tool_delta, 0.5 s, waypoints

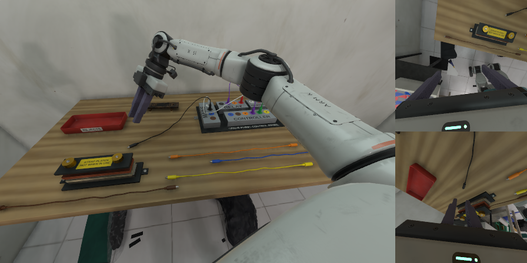R -229 299 418, -51 82 -27, 64 15 -75, 26. L -449 152 60, 0 100 0, 88 0 48, 128. Base. Head -29 42. Camera 439, 0 66 75, 100 0 0

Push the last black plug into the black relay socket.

R507502598499479523500
